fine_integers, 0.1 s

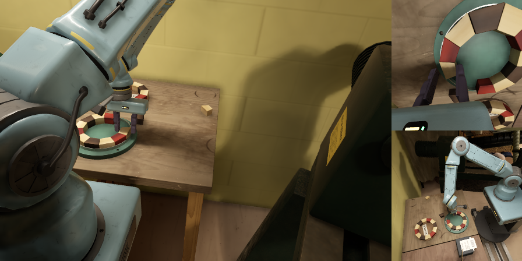R 470 35 46, -17 0 -98, 0 100 0, 35. Camera -157 -213 513, 81 4 -58, 11 -99 8
47010,3483,4588,-1,-29666,-28,3537

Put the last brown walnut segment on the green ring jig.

48077,3417,6108,328,-29760,-31,3537
